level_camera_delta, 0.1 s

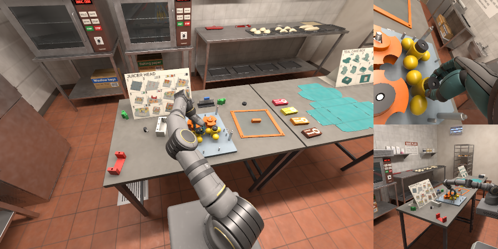R 68 621 535, 1 100 0, 79 0 -61, 24, tips 11 20 104, 18 56 106, 4 57 105. Base. Head -12 47. Camera 714, 0 73 68, 100 0 0

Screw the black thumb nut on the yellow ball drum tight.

R498500500500500500498t500500500i500500500 B500500500
